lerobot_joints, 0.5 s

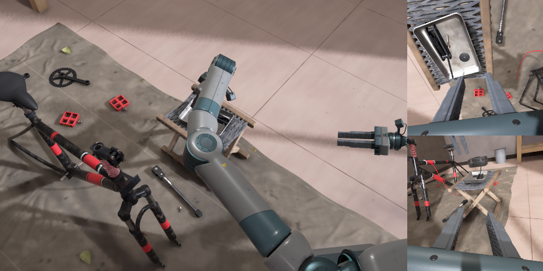R joints 45 47 -57 101 -65 31 -36, 650 -87 356, 33 91 -26, 85 -41 -33, 45. L joints 100 37 -103 61 79 -81 -112, 814 443 440, 25 28 -93, -69 72 3, 41. Torso joints 111. Camera -166 537 1596, 58 -7 -81, -11 -99 1
{"right_j1.pos": 45.2, "right_j2.pos": 47.1, "right_j3.pos": -56.6, "right_j4.pos": 101.2, "right_j5.pos": -65.2, "right_j6.pos": 31.0, "right_j7.pos": -36.3, "right_grip.pos": 35, "left_j1.pos": 100.0, "left_j2.pos": 37.0, "left_j3.pos": -102.9, "left_j4.pos": 60.7, "left_j5.pos": 79.3, "left_j6.pos": -81.1, "left_j7.pos": -111.9, "left_grip.pos": 32, "t1.pos": 110.5}

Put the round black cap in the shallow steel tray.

{"done": true}
